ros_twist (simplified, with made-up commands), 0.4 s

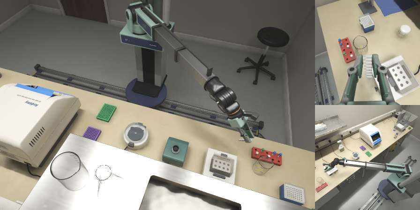R 781 830 239, 28 68 -67, 93 -38 0, 20. Base. Camera 1380 580 1101, -59 -19 -79, -32 95 1

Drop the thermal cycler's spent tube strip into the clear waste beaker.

twist: {linear: {x: 0.000, y: 0.000, z: 0.000}, angular: {x: 0.00, y: 0.00, z: 0.00}}
gripper: {position: 0.017}
cmd_vel: {linear: {x: 0.001, y: 0.065}, angular: {z: 0.000}}
